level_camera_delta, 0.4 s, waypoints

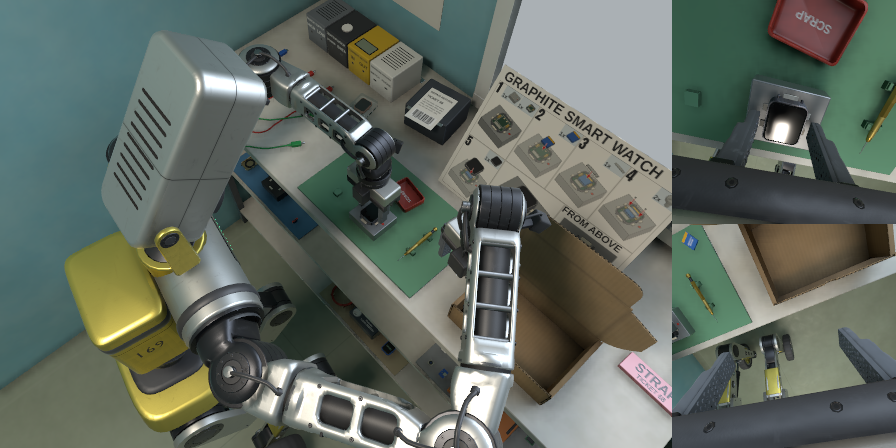R 175 774 343, 0 100 0, 52 0 -85, 110. L 32 961 594, 0 100 0, 66 0 -75, 51. Base. Camera 1017, -4 86 50, 100 5 0

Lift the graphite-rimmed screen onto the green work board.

R500500500 L500504500500500500500 B500500500
